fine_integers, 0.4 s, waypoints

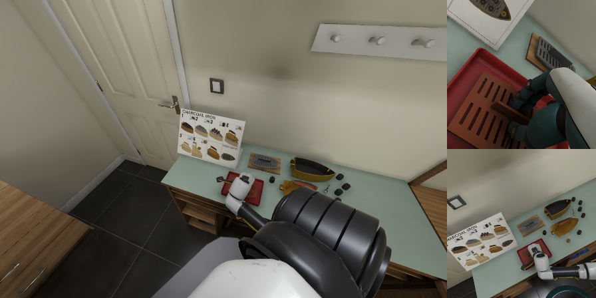R 304 -415 32, 2 -9 -100, 45 -89 9, 17, tips 15 31 124, 24 63 125, 7 63 126, -10 40 62, -22 39 56. Base. Camera 50 -57 762, 53 -46 -72, -66 -75 0
30401,-41457,3216,29690,7139,-9,1666,1454,3095,12431,2403,6261,12513,656,6261,12554,-1003,4047,6199,-2172,3883,5603,0,0,0

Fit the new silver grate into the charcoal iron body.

30619,-41392,4980,29681,7203,-2,1638,1454,3103,12431,2405,6288,12506,653,6306,12560,-1006,4051,6535,-2104,3885,5944,-5,-12,0
